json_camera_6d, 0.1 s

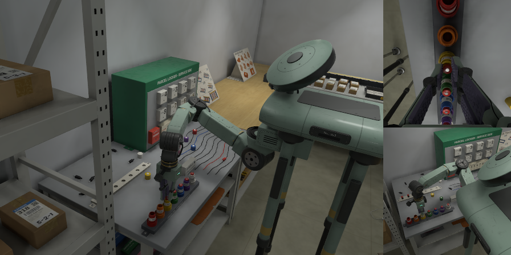R -96 271 1199, -8 90 43, -88 -27 40, 14. Base. Camera 857, 8 -90 -43
{"arm": {"position": [-0.096, 0.271, 1.199], "rotation": [-0.474, 0.348, -0.809, -0.877, -0.268, 0.399], "gripper": 0.014}, "base": [0.000, 0.000, 0.000]}

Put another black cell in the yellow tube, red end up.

{"arm": {"position": [-0.096, 0.271, 1.199], "rotation": [-0.475, 0.348, -0.808, -0.877, -0.268, 0.400], "gripper": 0.026}, "base": [0.000, 0.000, 0.000]}
